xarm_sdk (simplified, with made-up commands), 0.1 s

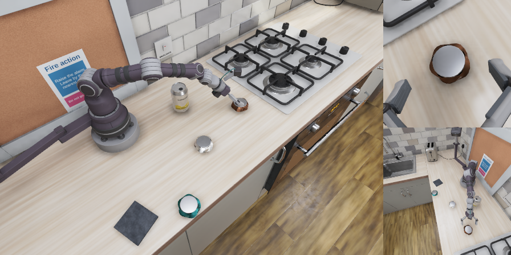R 243 402 67, 24 62 -74, 93 -37 0, 92. Camera 600 -148 671, -48 42 -77, 71 71 -5
arm.set_servo_cartesian([242.8, 402.4, 67.5, -179.6, -42.1, 68.0])
arm.set_gripper_position(850)

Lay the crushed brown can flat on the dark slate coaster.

arm.set_servo_cartesian([243.4, 403.2, 66.5, -179.7, -42.3, 68.2])
